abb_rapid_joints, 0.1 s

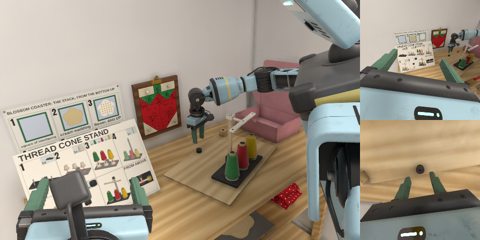R joints 98 43 -89 73 -97 80 -140, 582 -328 83, 0 0 -100, 17 99 0, 49. L joints 13 51 50 118 118 -67 130, 405 425 418, 72 -70 -7, -68 -68 -27, 110. Torso joints 451. Base. Camera 155 604 633, 45 -80 -40, -89 -46 -8
T_ROB_R: MoveAbsJ [98.5,42.8,-89.2,72.7,-96.5,79.6,-140.0], vmax, fine, tool0;
T_ROB_R: g_MoveTo 48.5;
T_ROB_L: MoveAbsJ [13.1,51.2,50.1,118.3,117.6,-66.7,130.5], vmax, fine, tool0;
T_ROB_L: g_MoveTo 110.0;
Set_torso [450.7];
Set_base [0.0,0.0,0.0];

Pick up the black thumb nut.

T_ROB_R: MoveAbsJ [97.3,42.3,-89.4,71.7,-97.0,78.3,-140.4], vmax, fine, tool0;
